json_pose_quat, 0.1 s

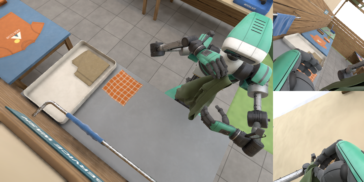R 387 -59 641, 24 85 -48, 44 34 83, 0, tips 15 47 120, 20 59 125, 5 53 123, -12 52 122, -28 54 109. L 508 -3 532, -74 -62 -26, -64 77 -1, 44, tips 15 -17 124, 21 -76 125, 4 -76 125, -12 -77 122, -28 -79 109. Base. Camera 925 -212 1234, -37 -18 -91, -56 83 6
{"right": {"position": [0.387, -0.059, 0.641], "rotation": [0.016, -0.260, -0.819, -0.512], "gripper": 0.000, "thumb": [0.015, 0.047, 0.120], "index": [0.020, 0.059, 0.125], "middle": [0.005, 0.053, 0.123], "ring": [-0.012, 0.052, 0.122], "little": [-0.028, 0.054, 0.109]}, "left": {"position": [0.508, -0.003, 0.532], "rotation": [0.573, 0.268, -0.746, 0.210], "gripper": 0.044, "thumb": [0.015, -0.017, 0.124], "index": [0.021, -0.076, 0.125], "middle": [0.004, -0.076, 0.125], "ring": [-0.012, -0.077, 0.122], "little": [-0.028, -0.079, 0.109]}, "base": [0.000, 0.000, 0.000]}

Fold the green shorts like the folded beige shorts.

{"right": {"thumb": [0.020, 0.072, 0.105], "index": [0.020, 0.037, 0.115], "middle": [0.005, 0.048, 0.120]}, "left": {"position": [0.507, -0.003, 0.531], "rotation": [0.573, 0.269, -0.745, 0.211], "thumb": [0.015, -0.018, 0.124]}}
